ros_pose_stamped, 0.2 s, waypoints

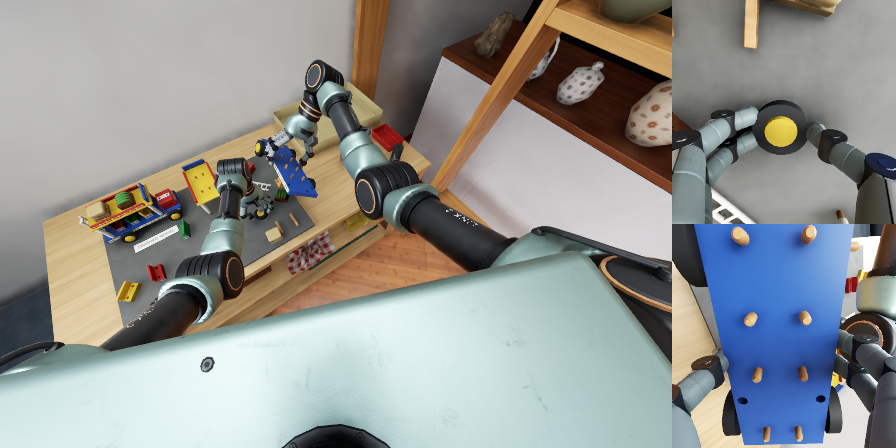R 599 37 1010, -24 58 -78, -16 77 62, 81, tips 0 -53 144, 12 46 147, -12 45 147. L 587 178 787, 0 0 -100, -46 89 0, 38, tips 0 26 144, 12 -29 146, -12 -29 146. Base. Camera 118 -13 1511, 45 -10 -89, -21 -98 0
right_pose: {position: {x: 0.5990, y: 0.0368, z: 1.0105}, orientation: {x: 0.112, y: -0.937, z: -0.318, w: 0.087}}
right_gripper: {position: 0.0810}
right_thumb: {thumb_x: 0.0000, thumb_y: -0.0526, thumb_z: 0.1444}
right_index: {index_x: 0.0115, index_y: 0.0458, index_z: 0.1466}
right_middle: {middle_x: -0.0115, middle_y: 0.0451, middle_z: 0.1467}
left_pose: {position: {x: 0.5872, y: 0.1783, z: 0.7866}, orientation: {x: 0.236, y: -0.972, z: 0.002, w: 0.000}}
left_gripper: {position: 0.0382}
left_thumb: {thumb_x: 0.0000, thumb_y: 0.0265, thumb_z: 0.1442}
left_index: {index_x: 0.0115, index_y: -0.0288, index_z: 0.1465}
left_middle: {middle_x: -0.0115, middle_y: -0.0288, middle_z: 0.1464}
base: {forward: 0.0000, left: 0.0000, turn_left: 0.000}

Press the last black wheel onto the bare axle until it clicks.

right_pose: {position: {x: 0.5989, y: 0.0366, z: 1.0112}, orientation: {x: 0.112, y: -0.937, z: -0.318, w: 0.088}}
right_gripper: {position: 0.0659}
right_thumb: {thumb_x: 0.0000, thumb_y: -0.0054, thumb_z: 0.1341}
right_index: {index_x: 0.0115, index_y: 0.0128, index_z: 0.1397}
right_middle: {middle_x: -0.0115, middle_y: 0.0122, middle_z: 0.1407}
left_pose: {position: {x: 0.5875, y: 0.1786, z: 0.7863}, orientation: {x: 0.236, y: -0.972, z: 0.001, w: 0.001}}
left_gripper: {position: 0.0236}
left_thumb: {thumb_x: 0.0000, thumb_y: -0.0101, thumb_z: 0.1265}
left_index: {index_x: 0.0115, index_y: 0.0043, index_z: 0.1335}
left_middle: {middle_x: -0.0115, middle_y: 0.0032, middle_z: 0.1344}
base: {forward: 0.0000, left: 0.0001, turn_left: 0.000}
